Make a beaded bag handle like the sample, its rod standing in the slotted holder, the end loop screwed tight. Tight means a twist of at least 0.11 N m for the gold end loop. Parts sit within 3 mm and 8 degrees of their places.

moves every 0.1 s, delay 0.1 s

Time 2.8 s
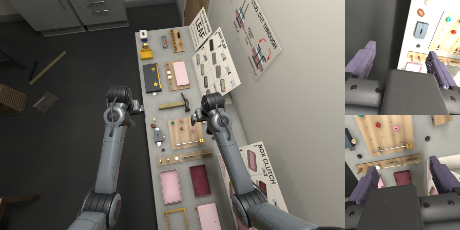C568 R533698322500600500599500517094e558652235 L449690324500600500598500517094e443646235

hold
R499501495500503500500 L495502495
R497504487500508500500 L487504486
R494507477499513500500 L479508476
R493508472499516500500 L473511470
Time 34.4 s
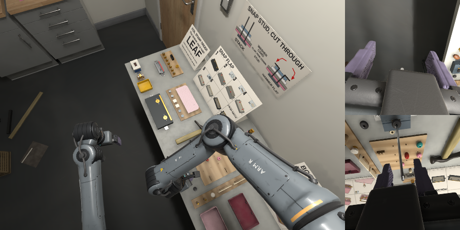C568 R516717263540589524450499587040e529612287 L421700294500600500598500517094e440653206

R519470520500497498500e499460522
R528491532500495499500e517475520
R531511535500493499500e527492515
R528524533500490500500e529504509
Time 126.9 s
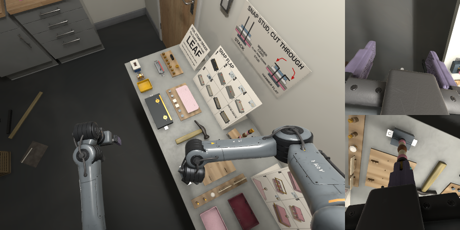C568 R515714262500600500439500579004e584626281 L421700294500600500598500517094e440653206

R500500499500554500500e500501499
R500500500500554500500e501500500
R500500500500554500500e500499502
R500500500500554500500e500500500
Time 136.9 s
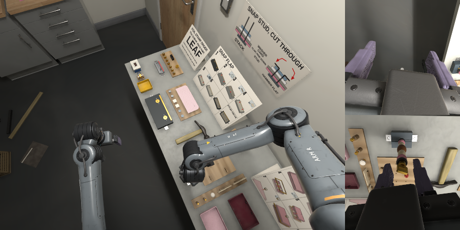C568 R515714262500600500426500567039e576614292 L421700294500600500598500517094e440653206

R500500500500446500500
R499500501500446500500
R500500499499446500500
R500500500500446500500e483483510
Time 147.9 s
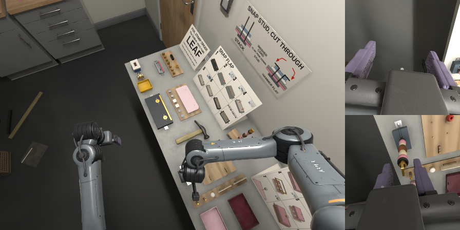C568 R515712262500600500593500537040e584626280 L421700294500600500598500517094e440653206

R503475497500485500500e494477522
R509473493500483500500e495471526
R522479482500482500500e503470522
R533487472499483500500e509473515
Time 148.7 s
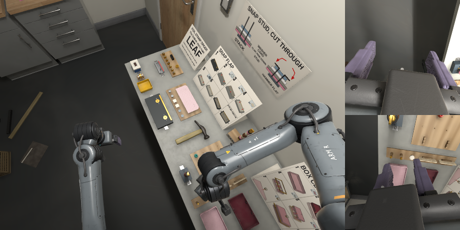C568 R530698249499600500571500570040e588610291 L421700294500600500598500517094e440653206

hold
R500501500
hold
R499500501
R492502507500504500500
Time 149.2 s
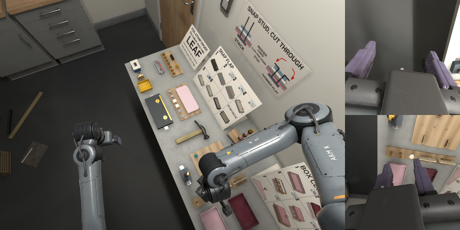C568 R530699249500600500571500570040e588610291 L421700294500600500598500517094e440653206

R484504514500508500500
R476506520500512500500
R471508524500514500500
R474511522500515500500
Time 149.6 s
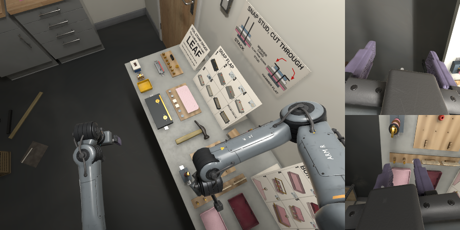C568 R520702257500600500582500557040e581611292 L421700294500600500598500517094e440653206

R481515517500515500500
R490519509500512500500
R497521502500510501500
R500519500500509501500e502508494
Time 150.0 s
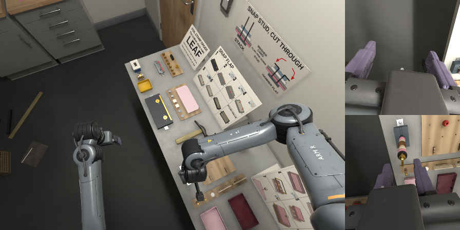C568 R514708262500600500591500542040e579616290 L421700294500600500598500517094e440653206

R501515500500507500500e500505497
R500508501
R500503500500501500500
hold
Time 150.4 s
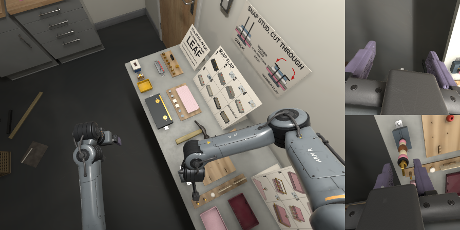C568 R515714262500600500594500534040e579617290 L421700294500600500598500517094e440653206

R500499500500500500460
hold
hold
hold
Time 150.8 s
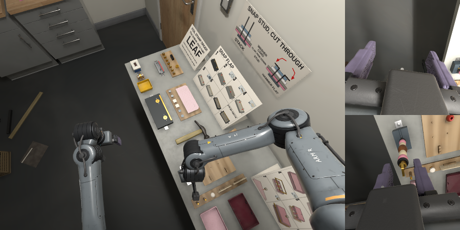C568 R515714262500600500594500534040e579617290 L421700294500600500598500517094e440653206

hold
hold
hold
hold
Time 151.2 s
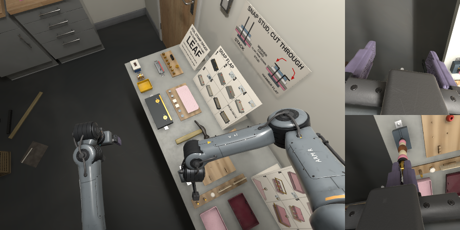C568 R515714262500600500594500534004e579617290 L421700294500600500598500517094e440653206

hold
hold
R500500500500500500537
hold
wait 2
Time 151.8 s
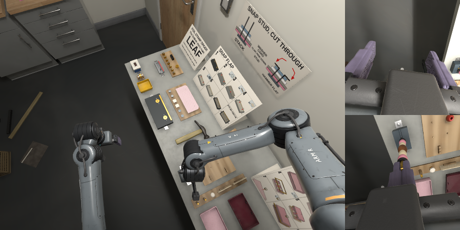C568 R515714262500600500594500534019e579617290 L421700294500600500598500517094e440653206

hold
hold
hold
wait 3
R500491500500495500500
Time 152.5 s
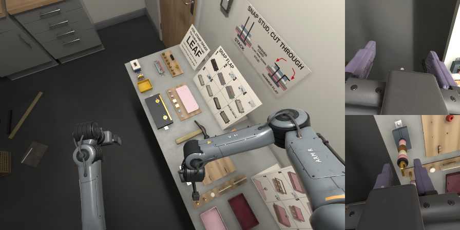C568 R515714262500600500594500534041e579617290 L421700294500600500598500517094e440653206

R501481499500490500500
R504475497500486500500
R509473492500483500500
R521479482500482500500
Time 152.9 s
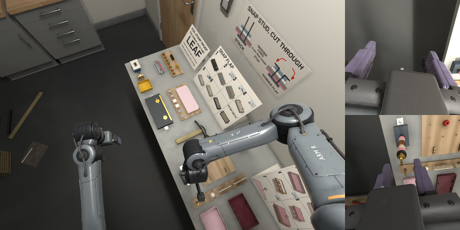C568 R517703260499600500585501553041e580612293 L421700294500600500598500517094e440653206

R533487472500483500500e520493498
R531492473500486500500
R522495481500490500500
R511498490
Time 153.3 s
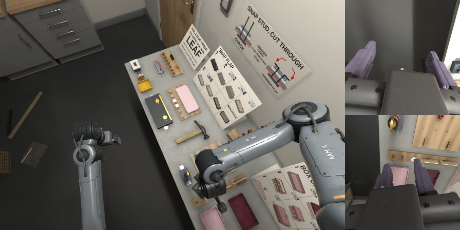C568 R529699250499600500572501570041e588610291 L421700294500600500598500517094e440653206

hold
hold
hold
hold
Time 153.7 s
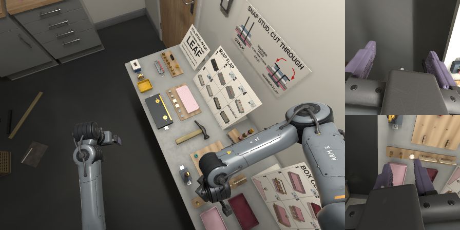C568 R530699249499600500571501570041e589610291 L421700294500600500598500517094e440653206

hold
hold
hold
hold
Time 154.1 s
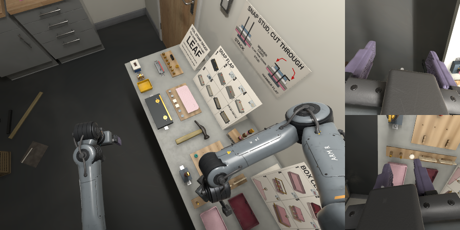C568 R530699249499600500571501570041e588610291 L421700294500600500598500517094e440653206

hold
hold
hold
hold
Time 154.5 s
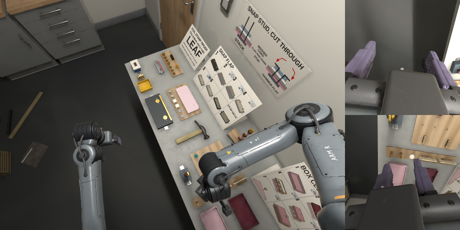C568 R530699249499600500571501570041e588610291 L421700294500600500598500517094e440653206

done
